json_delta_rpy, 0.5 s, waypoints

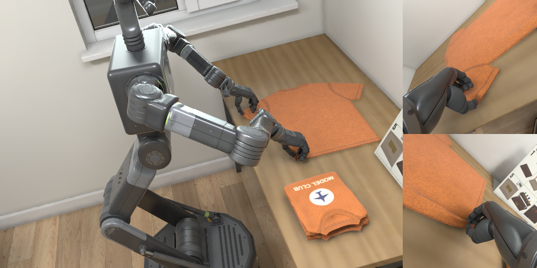R 464 -65 14, 0 0 -100, 99 12 0, 0, tips 16 45 119, 20 60 124, 4 61 123, -12 62 122, -28 63 109. L 332 275 16, 2 1 -100, -99 -12 -2, 31, tips 14 -23 124, 21 -68 125, 4 -68 125, -12 -68 122, -27 -69 109. Base. Camera 260 -1409 1174, -7 80 -59, 98 -5 -19

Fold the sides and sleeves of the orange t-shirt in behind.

{"right": {"position": {"x": 2.4, "y": 0.1, "z": -2.3}, "rotation": {"roll": -0.1, "pitch": 0.2, "yaw": 0.0}, "grip": 0.00, "thumb": {"thumb_x": 2.6, "thumb_y": 20.6, "thumb_z": -10.3}, "index": {"index_x": 0.1, "index_y": -15.5, "index_z": -5.2}, "middle": {"middle_x": 0.8, "middle_y": -8.5, "middle_z": -2.0}, "ring": {"ring_x": 0.0, "ring_y": -4.2, "ring_z": 0.0}, "little": {"little_x": 0.6, "little_y": -3.6, "little_z": 0.0}}, "left": {"position": {"x": 6.2, "y": 1.0, "z": -2.5}, "grip": 0.15, "thumb": {"thumb_x": 0.4, "thumb_y": -7.9, "thumb_z": 0.1}, "index": {"index_x": 0.0, "index_y": 9.6, "index_z": 0.0}, "middle": {"middle_x": 0.0, "middle_y": 9.5, "middle_z": 0.1}, "ring": {"ring_x": 0.0, "ring_y": 9.7, "ring_z": 0.0}, "little": {"little_x": -0.1, "little_y": 9.8, "little_z": 0.0}}}
